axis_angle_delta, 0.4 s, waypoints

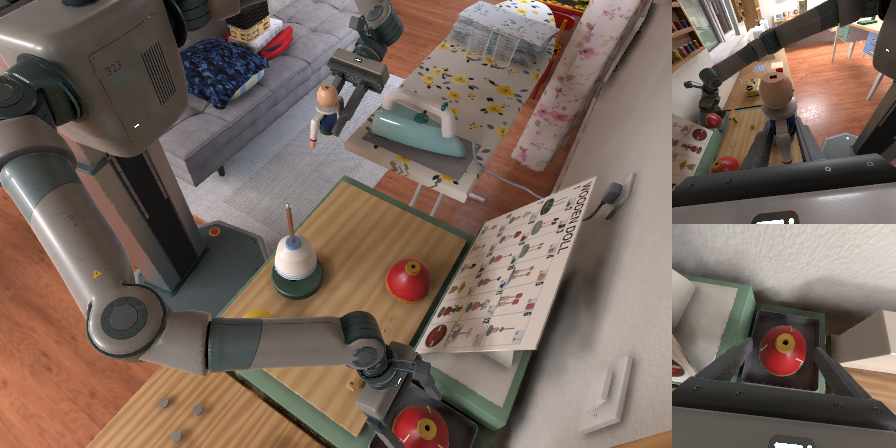R 892 -322 842, 56 -10 -82, -17 -99 0, 114. L 511 107 1104, -15 -85 -50, -98 17 0, 38. Base. Camera 802 -530 1664, -24 56 -80, 92 40 1

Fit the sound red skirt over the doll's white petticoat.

right position: -6.9 4.5 7.8; rotation: 0.00 -0.03 1.00 6.6; gripper: 11.7
left position: -0.1 0.0 0.1; rotation: -0.45 0.08 -0.89 0.2; gripper: 2.9
base: 0.0 0.0 0.0
